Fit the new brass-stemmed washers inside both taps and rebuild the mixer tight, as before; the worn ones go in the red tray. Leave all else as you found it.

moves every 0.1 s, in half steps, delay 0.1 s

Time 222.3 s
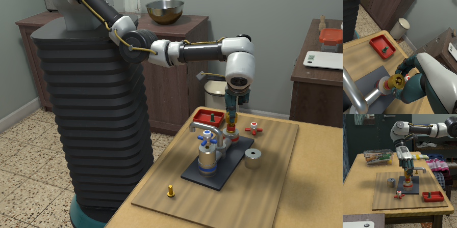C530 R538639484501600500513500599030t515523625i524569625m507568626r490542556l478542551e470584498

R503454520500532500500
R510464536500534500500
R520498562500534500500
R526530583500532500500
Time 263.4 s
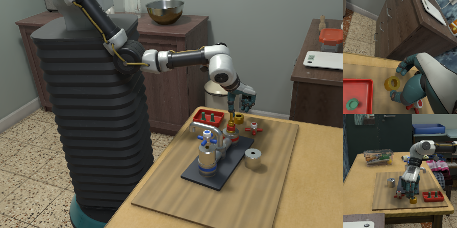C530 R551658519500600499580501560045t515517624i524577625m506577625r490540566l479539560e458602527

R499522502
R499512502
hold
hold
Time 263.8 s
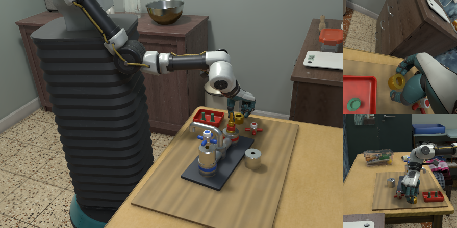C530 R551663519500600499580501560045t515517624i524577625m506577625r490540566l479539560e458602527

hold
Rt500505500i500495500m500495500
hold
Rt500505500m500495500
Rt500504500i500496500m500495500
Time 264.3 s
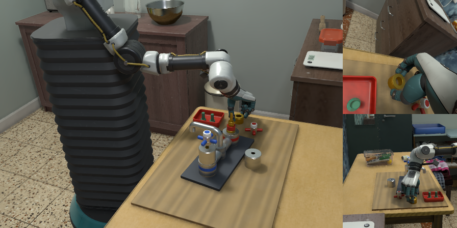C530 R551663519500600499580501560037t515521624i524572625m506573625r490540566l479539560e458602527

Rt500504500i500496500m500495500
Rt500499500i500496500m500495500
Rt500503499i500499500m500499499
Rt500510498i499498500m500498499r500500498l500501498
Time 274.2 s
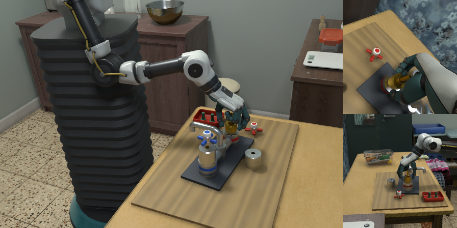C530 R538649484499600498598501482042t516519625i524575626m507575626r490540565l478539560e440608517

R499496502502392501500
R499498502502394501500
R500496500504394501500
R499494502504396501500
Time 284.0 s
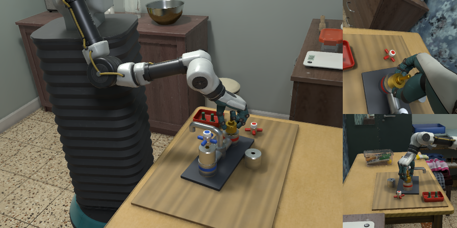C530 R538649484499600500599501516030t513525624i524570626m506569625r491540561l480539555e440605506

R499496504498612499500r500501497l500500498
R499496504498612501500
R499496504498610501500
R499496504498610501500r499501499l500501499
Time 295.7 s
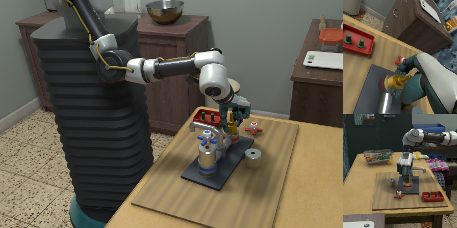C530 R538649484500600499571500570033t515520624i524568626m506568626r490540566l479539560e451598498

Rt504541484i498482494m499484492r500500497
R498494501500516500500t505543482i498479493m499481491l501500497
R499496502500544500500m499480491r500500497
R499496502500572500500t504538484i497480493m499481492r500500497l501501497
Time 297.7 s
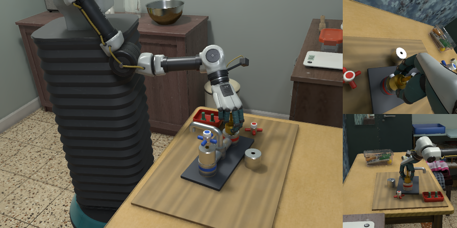C530 R539650484501600500533500405026t505527623i525565625m506569625r490543556l478542551e453605531

hold
R498496501500504500500t524541481
R498496501500510500500
R498494501500514500500
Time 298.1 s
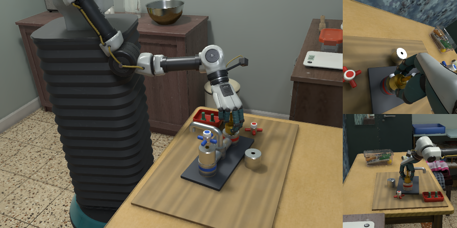C530 R539650484501600500533500406026t505526623i525565625m506569625r490543556l478542551e453605531

R496496501502512501500
hold
hold
R496494501499504502500t516528491i497486496m500484494
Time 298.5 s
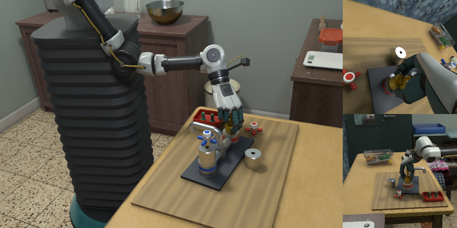C530 R539650484501600501528500404026t506526623i525565625m506570625r490543556l478542551e454605531

Rt504507499i499497499m500496499
Rt500498500i500502500m500501500
R498492501499504502500t500497500i499504500m499503500
Rt502492500i499506500m499506500r500500501l500500501
R497490503t506482500i500518500m500517499r500498503l500500503
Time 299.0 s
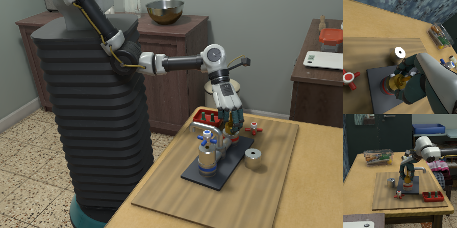C530 R539649484500600500527500404032t506523623i526568625m506572626r490543556l478542551e454604531

R497482503500500500500t507486501i499515500m500511500r500497504l500499503
R499468502500498500500t506493501i499509500m501505500r500497504l501498505
R499442502500494500500t503500500r500499506l500499503
R501420498500492500500t502502500l500500503
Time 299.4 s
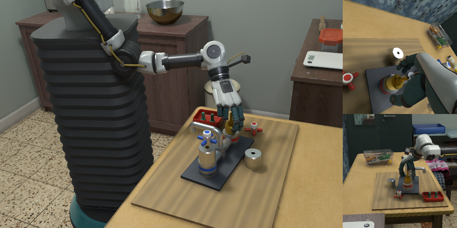C530 R538646484500600500527500404061t513508624i524584625m506585626r490540560l478540555e455604531

R512420474500492500500l500500502
R524438447500492500500r500500502
R533478422500492500500
R536518411500492500500l500500501
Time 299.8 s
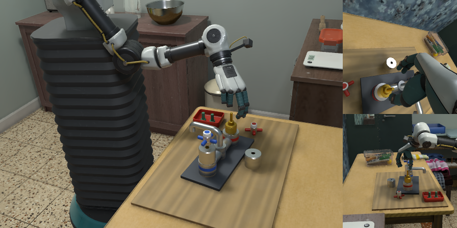C530 R541631479500600500533500405059t514510624i524584626m507584626r490540565l478540558e459602526

R536540411500492500500
R533544422500492500500l501499501
R521542448499494498500
R510536472499496498500
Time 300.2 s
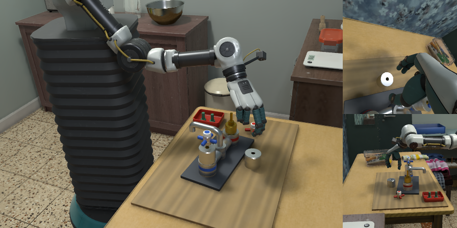C530 R549638460499600501538501408059t515510624i524584626m507584626r490540566l478540559e465595514

R502522492
R500506500
hold
hold
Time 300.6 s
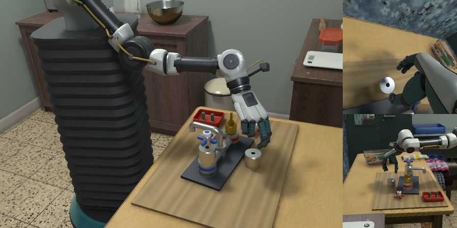C530 R550644456500600501540501408059t515510624i524584626m507584626r490540566l479539559e467593511

R499508502
R499522504
R499540504
R499550504
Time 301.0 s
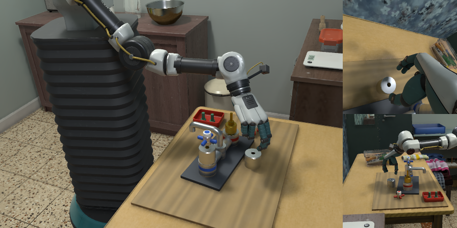C530 R550646456500600501540501408059t515510624i524584626m507584626r490540566l479539559e467593512

R498548501
R498540501
R498530501
R499520504
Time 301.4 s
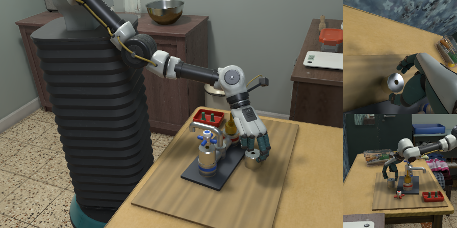C530 R550657456500600501540501408059t515510624i524584626m507584626r490540566l479539559e469592512

R499508504
hold
hold
Rt500505500i499495500m500495500
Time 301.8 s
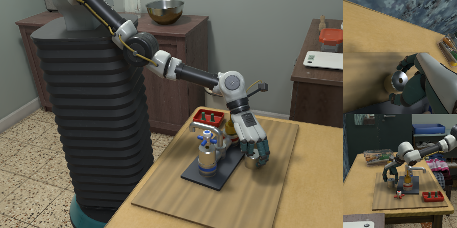C530 R551660457500600501540501408059t515510624i524584626m507584626r490540566l479539559e470591512

hold
Rt500505500i500495500m500494500
Rt500504500i500495500m500494500
Rt500504500i500495500m500494500
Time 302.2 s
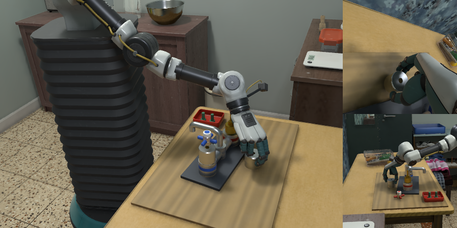C530 R551660457500600501540501408048t515515624i524578626m507578626r490540566l479539559e470591512

Rt500504500i500495500m500494500
Rt500499500i500494500m500499499
Rt500501500i500499500m500498499
Rt501508499i500498499m500496498r500501499l500500499
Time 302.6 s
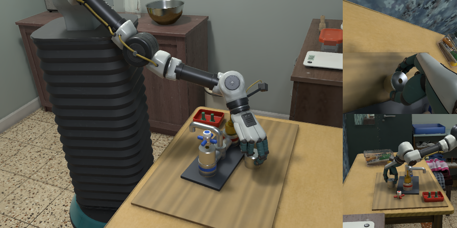C530 R551660456500600500540501408044t515515625i524573626m507574626r490540566l479539559e470591512

Rt501515498i499496499m500494499r500500497l500500497
R498494501t501517497i499494499m500492498
R498482501t501515497r500500497l501500497
R498468501i499492499m499491498r500500497
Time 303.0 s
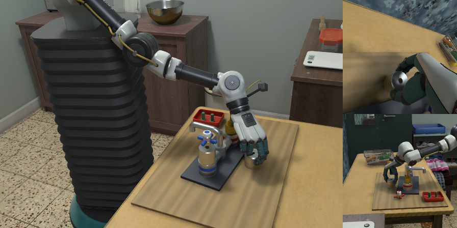C530 R550660456500600501540501408041t515518624i524574625m507574625r490540563l479539557e470591512

R499446502500502500500r500500497l501501498
R498426506500506500500t501515498r500500497l500500498
R489408522500514500500
R480404542500522500500r500501497l500500498
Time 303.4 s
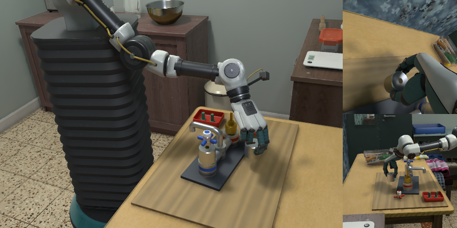C530 R550648457500600500537500407041t515517624i523573626m506573626r491540560l479539554e467593512

R471408564500524500500
R467420578499524502500
R463430585499526502500t500516497r499501499l500501499
R463440583500526500500
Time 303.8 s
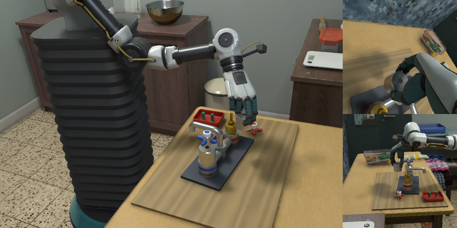C530 R544631470500600500521500402041t515517624i523573626m506573626r491541557l479540552e464597519

R467466572500526500500
R476494555499526502500r500501499l500501499
R487518532501526502500
R494530513502524501500
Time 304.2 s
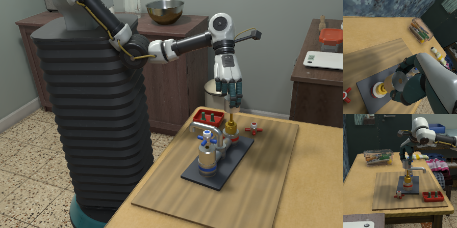C530 R538626483500600500502500400041t514517624i523573626m506573626r490542557l478541551e463599531

R498532501500520500500
R499530502500514500500
R499528502
R499524504
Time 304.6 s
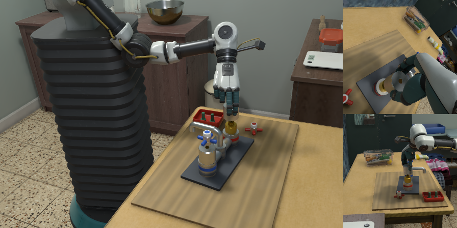C530 R538634484500600501489501401041t514517624i523573626m506573626r490542556l478541551e465598531

R497514503
hold
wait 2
R499496502
R500500500
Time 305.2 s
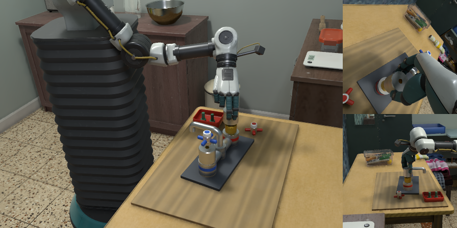C530 R538637484500600501489501401041t514517624i523573626m506573626r490542556l478541551e464599532

R498504499
R498506499
R498506501
R499506502
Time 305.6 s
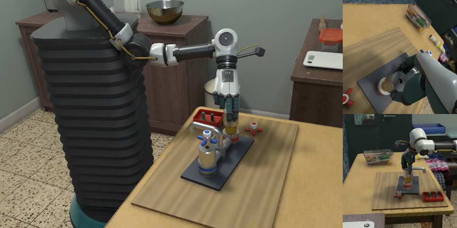C530 R538639483500600501489501401041t514517624i523573626m506573626r490542556l478541551e464599531

R499506502
R499506502
R498504501
R498506501
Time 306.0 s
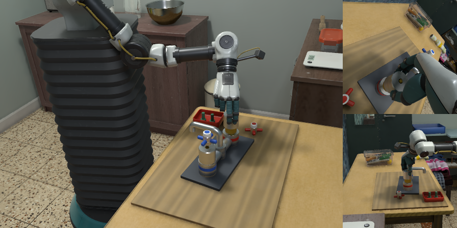C530 R538641483500600501489501401041t514517624i523573626m506573626r490542556l478541551e464599531

R498506501
R499506504
R499506504
R499506504
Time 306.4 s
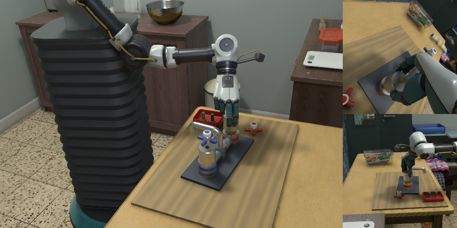C530 R538643483500600501489501401041t514517624i523573626m506573626r490542556l478541551e464599531

R498506501
R498506501
R498506501
R499504502
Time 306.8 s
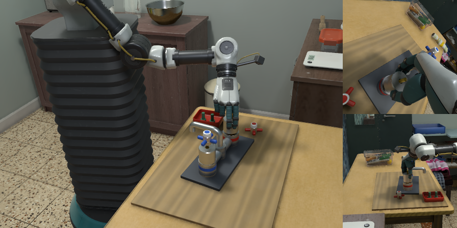C530 R538645483500600501489501401041t514517624i523573626m506573626r490542556l478541551e463599531

R499502502
hold
hold
Rt500508499i500496499m500496499
R498496501t499500500i500499500m500499500
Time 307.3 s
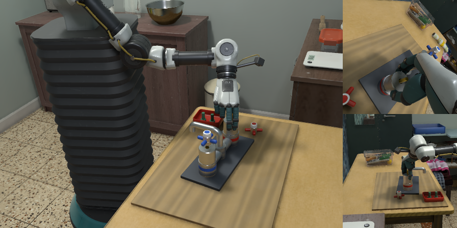C530 R538646483500600501489501401041t514517624i523573626m506573626r490542556l478541551e463599531

Rt500498500i500502500m500502500
R499492502t500496500i500505500m500504500
R499482504t501492500i500511500m500511500r500499502l500499501
R499472504t501493500i500509500m500509500l501497503
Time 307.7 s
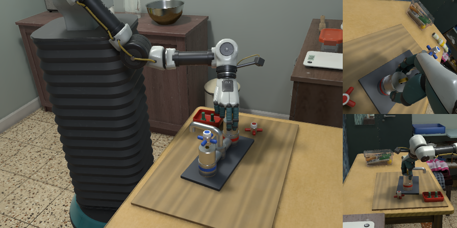C530 R538646483500600501489501401046t514514625i523575626m506575626r490542556l478541551e463599531

R499462504500496500500t501498500i500505500m500505500r500499506l500498505
R501458504500488500500t500501500r500499504
R515462513498478499500l500500502
R531472523498470499500r500500502l501500502
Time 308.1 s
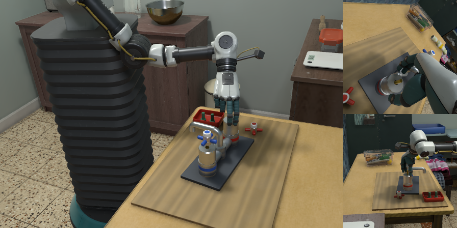C530 R538640484500600501493501400059t515509625i524583626m506584626r490540561l478539556e463599531

R542486533500466500500r500500502
R548502537500466500500r500500502
R551512540500466500500r500500502l500500502
R550514537500464500500r500500502
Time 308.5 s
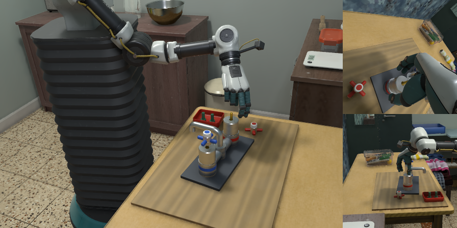C530 R547637489500600500516501401059t515510625i524583626m506584626r490540564l479539557e465598535

R546514536500464500500r500500502
R539516530501466498500l500500501
R530518525501466498500
R524518519501466498500
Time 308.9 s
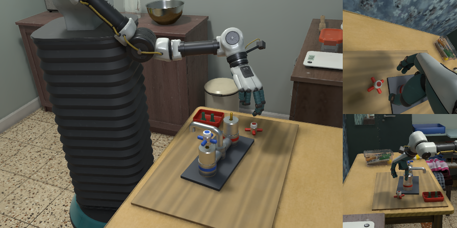C530 R556641496499600500540501408059t515510625i524583626m506584626r490540566l479539559e468595537

R513518512501474498500
R507516506498484499500
R501510504
R499500504500498500500
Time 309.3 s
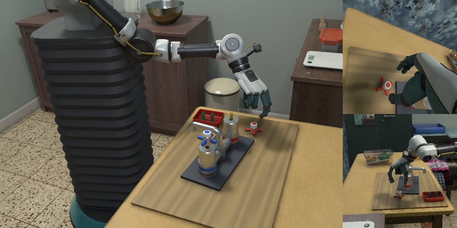C530 R560646499499600500557500418059t515510625i524583626m506584626r490540566l478539560e468596537

hold
R498496501
hold
hold
R500510500t500506500i500494500m500495500
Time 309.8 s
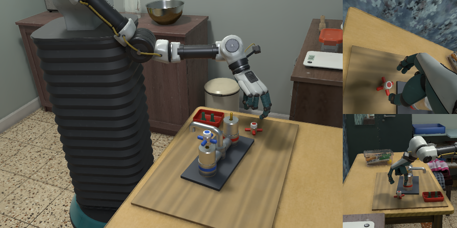C530 R560646499499600500558501418059t515510625i524583626m506584626r490540566l478539560e468596537

R501526498t500510500i500490500
R501544498t500504500i500496500m500494500
R501554498t500504500i500496500m501494500
R498554499t500501499m500498499
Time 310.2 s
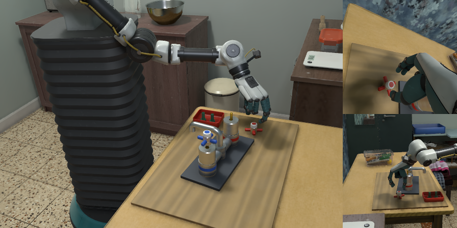C530 R561652499499600500557501418045t515517625i524576626m506579626r490540566l478539560e468595536

R499544502t500506499i500495499m500498499r500500499l501500499
R499534504t500501500i500498500m500498500r499500500l501500500
R497522503t500505499i500497499m500495499r500500499l500500499
R498508501t500501500i500499500m500499500r500500501l500500501
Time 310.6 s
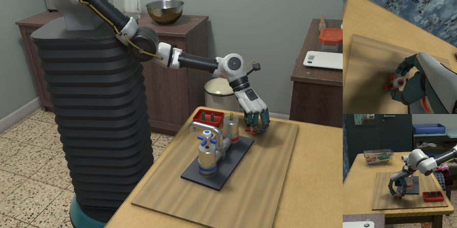C530 R561662499499600500557501418038t515520624i524572625m506575625r490540566l479539559e470594534

Rt500499500i500502500
hold
hold
Rt500504500i500496500m500496500
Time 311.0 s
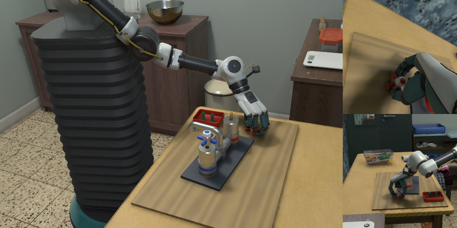C530 R561664498499600500557501418039t515520624i524574625m506574625r490540566l479539560e471594534

hold
Ri500496500m500495500
Rt500503500i500496500m500496500
Ri500496500m500495500
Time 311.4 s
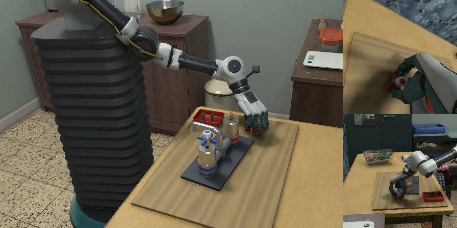C530 R561664498499600500557501418030t515524624i524569625m506569625r490540566l479539560e471594534

Rt500498500i500495500m500495500
Rt500501500i500499500m500499500l500500499
Rt501507499i500499499m500499499r500500498l500501498
Rt501513498i500498499m500498499r500500497l501500497
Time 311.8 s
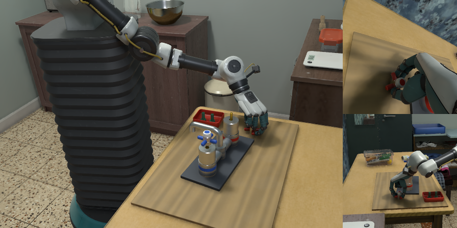C530 R561664498499600500557501418029t515523624i524566625m506566625r490540566l479539560e471594534

Ri499497499m500497498r500500497l501500497
R499490502t500511498i499494499m500495498r500500497l501500497
R499480502m500494498r500500497
R499460502501502498500r500500497l500500498
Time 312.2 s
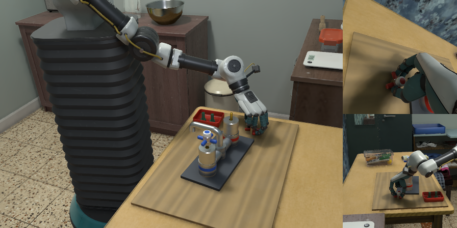C530 R561663498499600500557501418025t515526624i523567625m507567625r490540562l479539556e470594534

R498440501500504500500r500500497l500500498
R496418501500510500500
R494400500500518500500r500501497l500501498
R478398491500522500500
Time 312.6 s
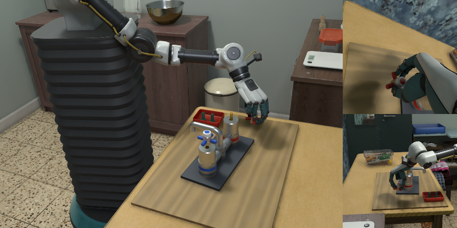C530 R560650498500600501553501415025t515526624i523566625m507566625r490540559l479539554e469595536

R455406476500524500500
R431426463499524502500r499501499l500501499
R417442455499524502500
R417458455499524502500
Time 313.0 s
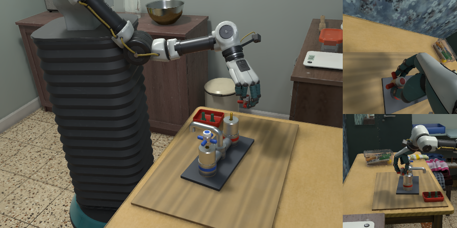C530 R550633493500600501538501407025t515526624i523566625m507566625r490541557l478541552e465598536

R431468463499524502500t501511498i500495499r500501499l500501499
R450480473498522501500
R465494484498516501500
R479502492499510502500
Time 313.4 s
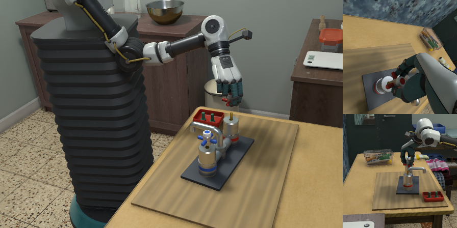C530 R537628485500600500523500403025t515526624i523566625m507566625r490542556l478542551e459602533

hold
R498498499
hold
hold
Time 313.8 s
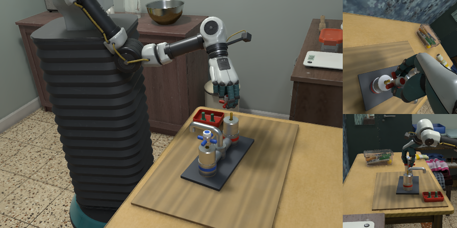C530 R536628484499600500520500402025t515526625i523566625m507566625r490542556l478542551e457603532

hold
R502496501
R507498498
R509498496
R507500498t502511497m499495499r500501499
